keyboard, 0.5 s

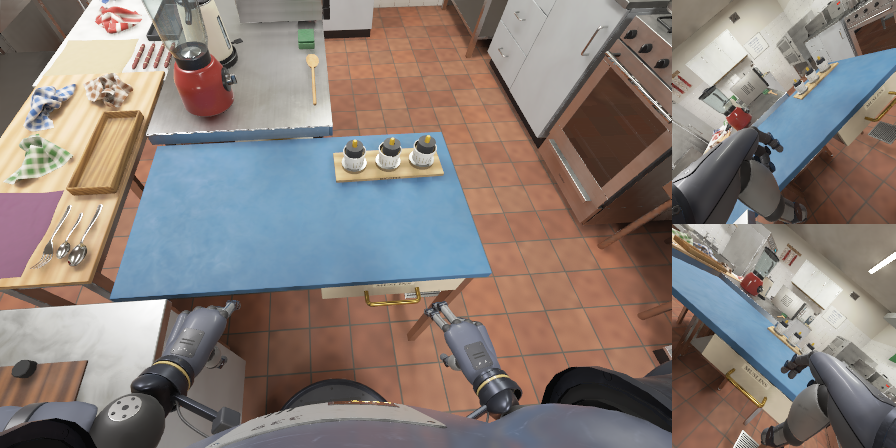R 209 669 153, -11 91 41, -23 -42 88, 80, tips 15 -1 124, 24 94 126, 7 94 125, -10 40 66, -22 39 60. L -192 588 139, 4 97 25, -17 25 -95, 55, tips 15 1 125, 15 -94 125, 7 -43 74, -10 -41 65, -21 -39 59. Base. Head -5 58. Camera 1610, 0 85 53, 100 0 0

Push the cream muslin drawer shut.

esc
